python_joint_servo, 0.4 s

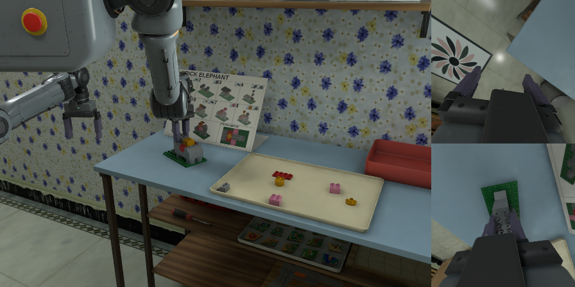R joints 25 -2 -4 64 -6 -89 -33, 572 -195 83, 0 0 -100, 68 -73 0, 30. L joints 5 -2 -17 97 0 -103 16, 447 125 130, 0 0 -100, 0 -100 0, 94. Torso joints 560. Base. Camera -807 -444 626, 92 8 -38, 8 -100 -1
right.servo_j([0.437, -0.035, -0.070, 1.114, -0.107, -1.548, -0.569])
right.gripper.move(0.030)
left.servo_j([0.095, -0.026, -0.291, 1.697, 0.008, -1.796, 0.284])
left.gripper.move(0.094)
torso.move(0.560)
base.move(0.000, 0.000, 0.000)

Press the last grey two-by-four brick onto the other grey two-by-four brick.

right.servo_j([0.445, -0.035, -0.068, 1.101, -0.107, -1.549, -0.570])
right.gripper.move(0.043)
left.servo_j([0.095, -0.026, -0.291, 1.698, 0.008, -1.797, 0.284])
